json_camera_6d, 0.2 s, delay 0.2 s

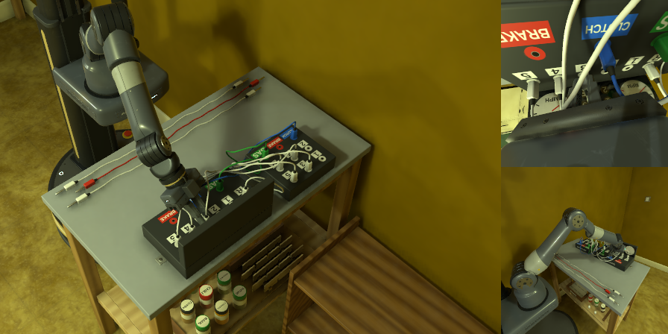R -120 129 1569, 51 77 39, 52 -64 57, 13. Base. Camera 2144, 2 -66 -75
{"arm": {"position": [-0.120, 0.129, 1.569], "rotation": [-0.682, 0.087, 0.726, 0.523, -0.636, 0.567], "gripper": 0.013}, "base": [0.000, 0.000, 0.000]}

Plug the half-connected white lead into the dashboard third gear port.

{"arm": {"position": [-0.120, 0.129, 1.569], "rotation": [-0.683, 0.086, 0.726, 0.523, -0.636, 0.567], "gripper": 0.028}, "base": [0.000, 0.000, 0.000]}
